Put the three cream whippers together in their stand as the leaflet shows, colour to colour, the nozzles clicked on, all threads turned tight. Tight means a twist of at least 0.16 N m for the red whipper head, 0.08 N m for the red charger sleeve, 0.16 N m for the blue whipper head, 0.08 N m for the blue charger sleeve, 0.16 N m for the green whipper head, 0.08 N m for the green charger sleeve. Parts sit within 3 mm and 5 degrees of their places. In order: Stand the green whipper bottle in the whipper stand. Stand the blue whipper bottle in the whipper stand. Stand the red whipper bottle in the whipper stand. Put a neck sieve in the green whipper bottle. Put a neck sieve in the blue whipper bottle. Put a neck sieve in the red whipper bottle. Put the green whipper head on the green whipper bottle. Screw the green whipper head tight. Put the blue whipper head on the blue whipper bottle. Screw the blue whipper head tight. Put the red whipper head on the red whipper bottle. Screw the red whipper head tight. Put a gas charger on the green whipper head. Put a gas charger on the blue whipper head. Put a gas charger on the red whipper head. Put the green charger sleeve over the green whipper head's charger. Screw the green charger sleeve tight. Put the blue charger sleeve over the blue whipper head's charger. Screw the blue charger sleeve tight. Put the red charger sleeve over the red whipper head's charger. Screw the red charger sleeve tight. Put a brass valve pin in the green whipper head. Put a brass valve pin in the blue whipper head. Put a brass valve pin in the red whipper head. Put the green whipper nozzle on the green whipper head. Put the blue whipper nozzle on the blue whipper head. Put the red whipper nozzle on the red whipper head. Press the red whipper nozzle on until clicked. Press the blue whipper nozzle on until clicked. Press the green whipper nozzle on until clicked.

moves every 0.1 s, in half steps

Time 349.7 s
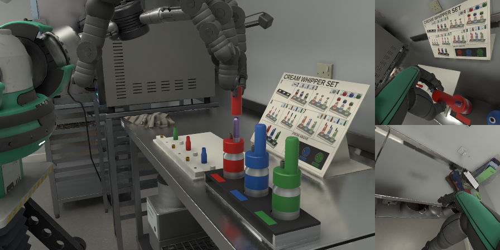C514 R492506326500600500599500486096t515488623i521606624m504606625r487607622l472604602e412511293 L529537484500600501463500407018t515472624i524439625m507438625r490457556l478458551e458489519

L499526502
L499536502
L500542500
L500542500
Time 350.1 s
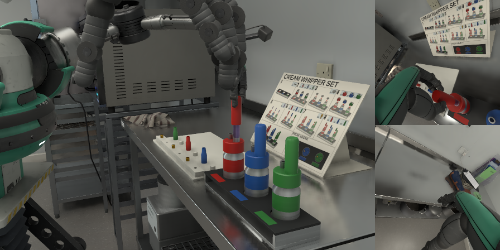C514 R492505326500600500599500486096t515488623i521606624m504606625r487607622l472604602e412511293 L529545484500600501463500407018t515472624i524439625m507438625r490457556l478458551e459492520

L500540500
L500536500
L500526500
hold
